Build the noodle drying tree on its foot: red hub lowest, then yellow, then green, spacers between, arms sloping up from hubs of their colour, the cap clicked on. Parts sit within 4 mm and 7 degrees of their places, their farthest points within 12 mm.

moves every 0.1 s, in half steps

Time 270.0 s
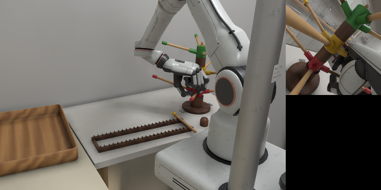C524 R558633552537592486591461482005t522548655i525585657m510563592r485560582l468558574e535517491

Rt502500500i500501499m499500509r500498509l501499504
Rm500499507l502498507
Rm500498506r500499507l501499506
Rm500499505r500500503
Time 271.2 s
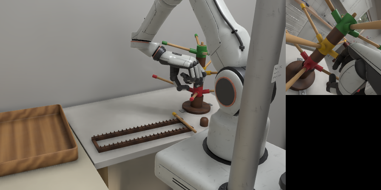C524 R552625549532594485593466486005t524548655i525586657m509561605r486557593l470555584e535513487

R461492458476484524500
R458494460466476527500
R463500465462468528500
R471502472460462527500
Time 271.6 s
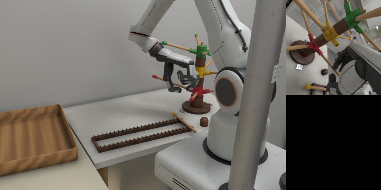C524 R542625540518592466598485512005t524548655i525586657m509561605r486557593l470555584e536507480

R479504481460456527500
R485504487461454526500
R490504493463452524500
R493506496465450525500
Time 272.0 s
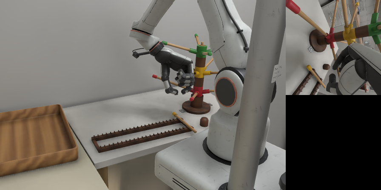C524 R539626536519582446587512548005t524548655i525586657m509561605r486557593l470555584e538505478

R495506496468450523500
R494506498470450524500
R494506498470448524500
R496506499470448522500
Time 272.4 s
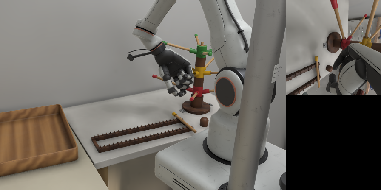C524 R538627536530570436559540571005t524548655i525586657m509561605r486557593l470555584e539504478

R496506499472448523500
R496508501473448525500
R497508501475446526500
R498508499475446526500
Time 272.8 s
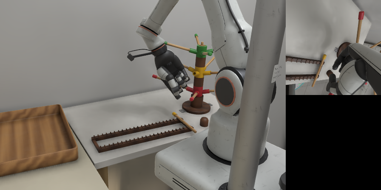C524 R538629536545563437518563576005t524548655i525586657m509561605r486557593l470555584e541503477

R496506499477446526500
R498508499479446527500
R498508499481444528500
R498508499481444528500
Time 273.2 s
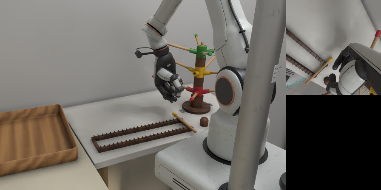C524 R537631537558563449475574562005t524548655i525586657m509561605r486557593l470555584e543502477

R496506499483446528500
R498508499483446528500
R499508497485444529500
R499508497487444529500
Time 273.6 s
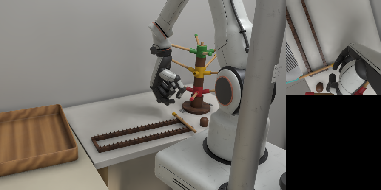C524 R537633538564570468438571534005t524548655i525586657m509561605r486557593l470555584e546501476

R499508497488444532500
R499510496490444532500
R504510495492446531500
R504508495492446531500
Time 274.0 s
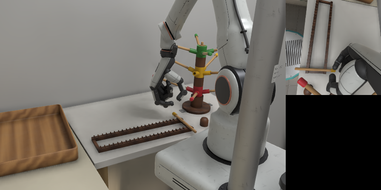C524 R536636539556582489417556497005t524548655i525586657m509561605r486557593l470555584e549500476

R506508494495448530500
R506510494497456529500
R506508494499464523500
R506508495499472516500
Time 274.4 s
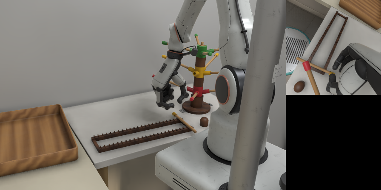C524 R536639539541591505414540468005t524548655i525586657m509561605r486557593l470555584e553500476

R503516497499484510500
R503526497498492506500
R501528498
R501524498
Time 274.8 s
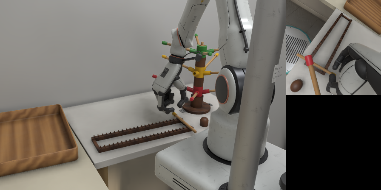C524 R536644539537593506415536462005t524548655i525586656m509561605r486557593l470555584e553502479

R501514498
hold
hold
hold
R503512499
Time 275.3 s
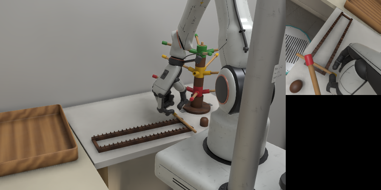C524 R536646539537593506415536463005t524548655i525586656m509561605r486557593l470555584e553502480

R503526499
R503530499501500503500
R501522498
R501512498
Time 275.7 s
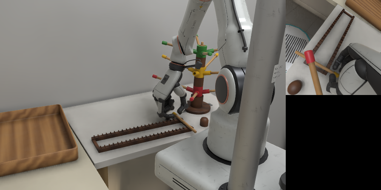C524 R537651539536593506414536463005t524548655i525586656m509561605r486557593l470555584e553505483

hold
R501498498
hold
hold
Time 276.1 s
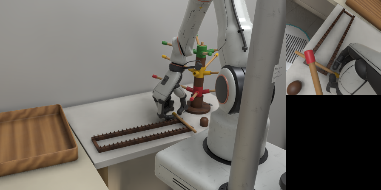C524 R537652539536593507414536463005t524548655i525586656m509561605r486557593l470555584e553505484

hold
Rt500505500i500495500
hold
Ri500495500
Rt500503500i501495500
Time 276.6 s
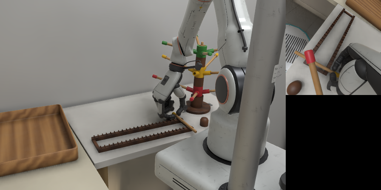C524 R537652539536593507414536463000t524552655i526582657m509561605r486557593l470555584e553505484

Rt500503500i501495500
Rt500498500i501495500
Rt500500499i500499499
Rt500503497i500497497m500500497r500500497l500501498
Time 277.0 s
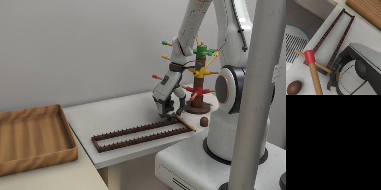C524 R537652539536593507414535463000t524552655i526578657m509561605r486557593l470555584e553505484

Rt500504498m500500495r500500496l501500496
Rt501504498i501496498r500500496l501501496
Rt501505498i501495498m500500495r500500496l501501496
Rt501504499i501496499m500500496r500501496l501501497
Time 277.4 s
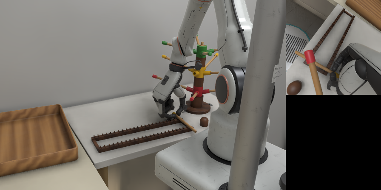C524 R537652539536593507414535463000t524553654i526578656m509562599r486557588l470557579e553505484

Rm500500496r500501496l500501497
Rm500500496r500501496l500501497
R501490498t500504498m500500496r500501496l500501497
R501474498
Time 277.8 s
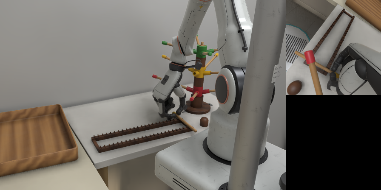C524 R537650539536593507414536463000t524553655i527578657m509562594r486558583l469558575e553505483

R501460498m500501497r500501497l500501498
R501454498
R500460500499506496500t500505498i500495497m500502498r500502498l500501498
R497472501498516487500t501506498m500501498
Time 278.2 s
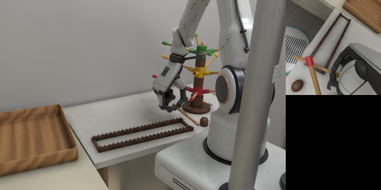C524 R537642539538592506414537466000t524553655i526578657m509563591r486560581l469559573e554501478

R492476500496528480500t501507497i501494496r499502498
R490472499496542474500t501508496i501493496
R490468497497552468500t501509496i501492496
R494468494498556466500i502491495
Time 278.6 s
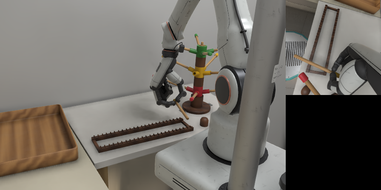C524 R536635538555582487416555493000t524553655i526578657m509564590r485561580l469559573e550501477

R496468492501558469500
R500470492503560470500m500501499
R503470490506562468500
R503472490506558468500
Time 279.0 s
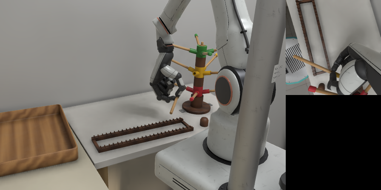C524 R536628535561570462436571529000t524553655i526578657m509564589r485561580l469559573e548500475

R503472490508558469500
R503474490508560467500
R503474490510558468500
R503474490510558468500
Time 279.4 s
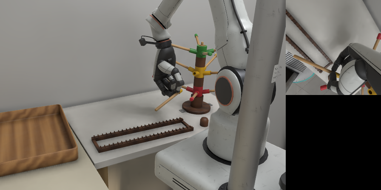C524 R536622532553560440474579555000t524553655i526578657m509564589r485561580l469559573e546500475

R504472489512558468500
R504474489514556467500
R501474490515556465500
R501474490514554467500
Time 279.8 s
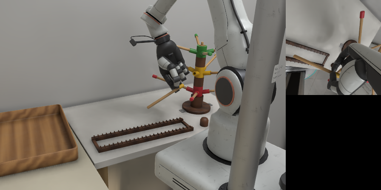C524 R536616530537557426520572566000t524553655i526578657m509564589r485561580l469559573e544500474

R502474488516554467500
R500474487519554466500
R499476489519552466500
R499476489519552464500
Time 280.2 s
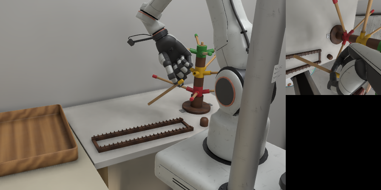C524 R535611528519562424562552558000t524553655i526578657m509564589r485561580l469559573e543500474

R500476487519552464500
R498476487521552465500
R498476487523552465500
R498476487523550465500
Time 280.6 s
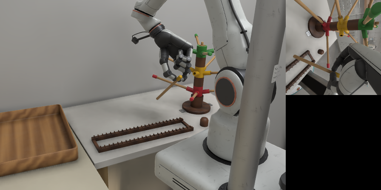C524 R534606526507573432591523534000t524553655i526578657m509564589r485561580l469559573e541500473

R497478489525550466500
R497480489526550464500
R497478489528550465500
R495480488528548465500
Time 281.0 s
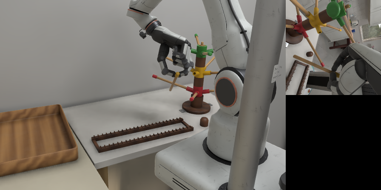C524 R533602525504585448600494498000t524553655i526578657m509564589r485561580l469559573e540501473

R496482486528546465500
R495486488527544467500
R495490490523540472500
R497492491520534475500
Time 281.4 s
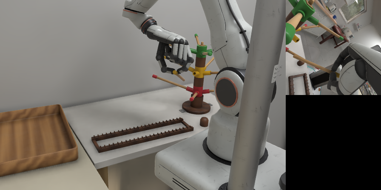C524 R532600524511593465590475463000t524553655i526578657m509564589r485561580l469559573e538501473

R500496494515526479500
R504500499510516488500
R508504507506508494500
R512504514501504498500t501508496i501492496
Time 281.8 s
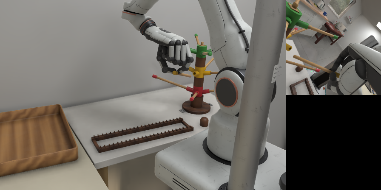C524 R533600525516594470583471452000t524553655i526578657m509564589r485561580l469559573e537503475

R510504514t501505497i501495497l500500499
R506502506t501504498i501496498l501500500
Rm500499501
Rr500500501
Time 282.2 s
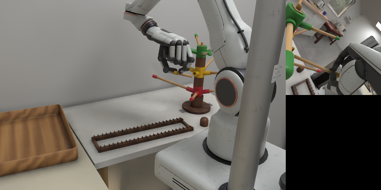C524 R534601527516594469582470452000t524553655i527578657m509564589r485561579l469560572e537504477

Ri500496498
R503498499503500499500
R504500499506500495500
R504500499508502494500
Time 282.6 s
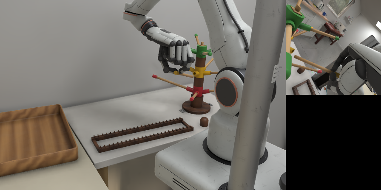C524 R534601527518594472582470451000t524553655i526578657m509563590r486561580l469559573e537504476

R503500499510502495500
R503500499508502496500
R504500499508502496500
hold
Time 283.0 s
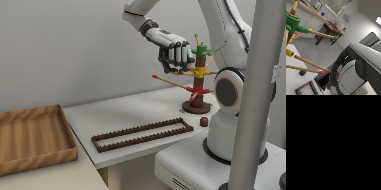C524 R535601527520595477580470448000t524553655i526578657m509563590r486561580l469559573e537503475

R503498497503502499500
hold
hold
hold
R500500500500498500500
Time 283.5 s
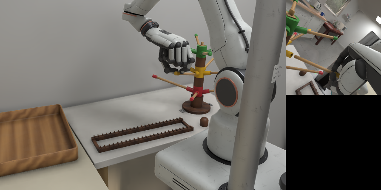C524 R535601527521595477579470447000t524553655i526578657m509563590r486561580l469559573e537503475

R500500500503498499500
R502500501503496499500
R502500501
R502500501
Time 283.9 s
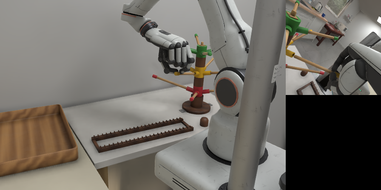C524 R535602528522595479580470448000t524553655i526578657m509563590r486561580l469559573e537503475

R503500503
R505500504
R507500504
R506502506
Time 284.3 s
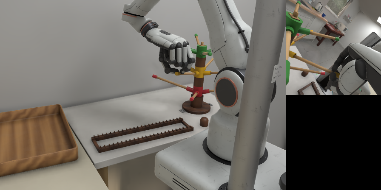C524 R536602529522595479580470448000t524553655i526578657m509563590r486561580l469559573e537503475

R506502506
hold
hold
hold
R508500509
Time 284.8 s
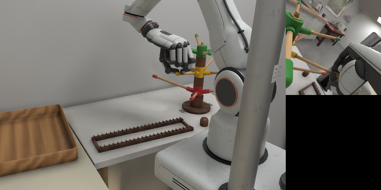C524 R536602530522595479580470448000t524553655i526578657m509563590r486561580l469559573e537504476

R514502517
R517504520497498501500t500505498i501495498
R515506519t501504498i501496498
R515506519497500501500t501505497i501495497r500500499
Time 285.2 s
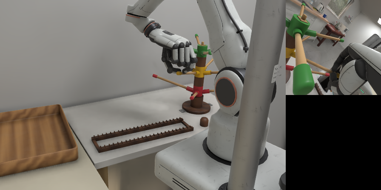C524 R539604534521595478581470449000t523553655i526578657m509563590r486561580l469559573e537505479

R516504517t502506497i501494497
R512500510t502507497i501493496
Rt502508497i501492496m500501499
R502500501t502509496
Ri502491495
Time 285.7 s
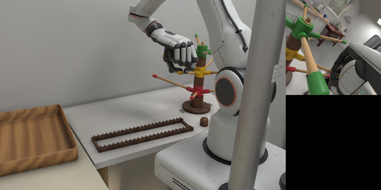C524 R540604536521595477581470449000t523554655i526578657m509564589r486561580l469559572e538506481

R502500501t502511495i502489494
R506502506t503512494i503488493
R512504514499500502500t503513494
R514506517
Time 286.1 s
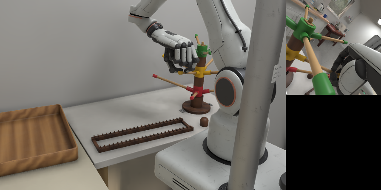C524 R541604538521595477581470449000t524554655i527578657m509564589r486561580l469559572e538507482

R514504515497500501500
R511502512
hold
hold
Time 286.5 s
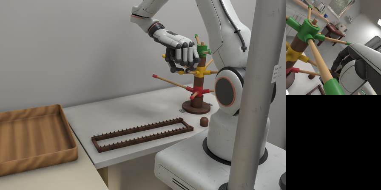C524 R542605539520595476581470449000t522554654i528578657m509564589r486561580l469559572e538508483

hold
Rt503509496i500490495
Rt501503499i500497499
Rt500499500i501500500
Ri501501500
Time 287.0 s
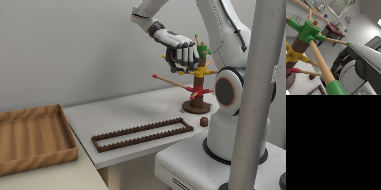C524 R543605540520595476581470450000t522553655i528578657m509564589r486561580l469559572e538508483

Rt500498500i500502500
Rt500497500i500503500
Rt501494500i499507500m500499504r500499502l500499502
Rt502496500m500499508r500498506l500499504
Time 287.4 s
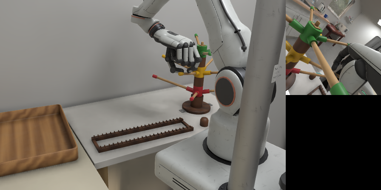C524 R543605540520595476581470450003t522549655i527584657m509564591r486560581l469559574e538509483

Ri498503500m500499508r500498505l500498505
Rm500500509r500498509l501497508
Ri499500499m500499508l501498506
Rm500499507r500499507l500501504
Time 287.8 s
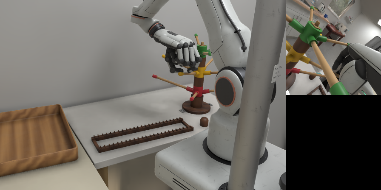C524 R543605540520595476581470450005t524548655i526585657m509562602r486558591l469556582e538508483

Rm499500503r500500503l501500503
Rm499500502r500500502
R501496498m500500501l501499501
R496484499l500500501
R491470501
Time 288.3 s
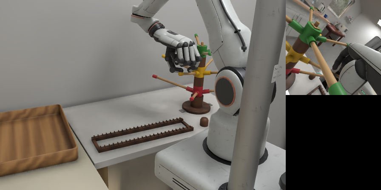C524 R543604540520595476581470450005t524548655i526586656m509562605r486557593l470556584e538508483

R491468501
R493474502
R497484501
hold
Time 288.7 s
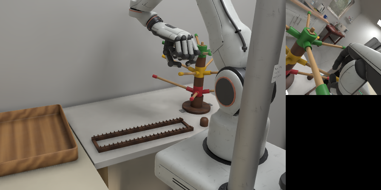C524 R541598541520595476581470450005t524548655i526586656m509562605r486557593l469556585e538507482

hold
hold
hold
R500494487502500507500t500497500i499503500
R498490479502502515500t500491500i498508500
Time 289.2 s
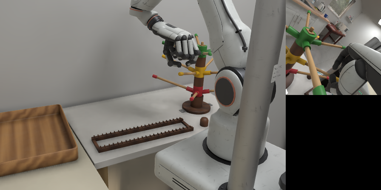C524 R540598539517596476582473449007t524546655i525587656m509562605r486557593l469556585e539506481

R500484466505506525500t500486500i498513500
R498482460508508530500t500488500i499511500
R499482448510510536500
R501488442510512541500
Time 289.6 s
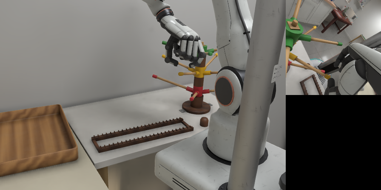C524 R539595530492598482582496443026t524533655i524600656m509562605r486557593l469556585e547497469

R506500439510512541500
R513512439512514541500
R519526445513516538500
R524534451516518536500
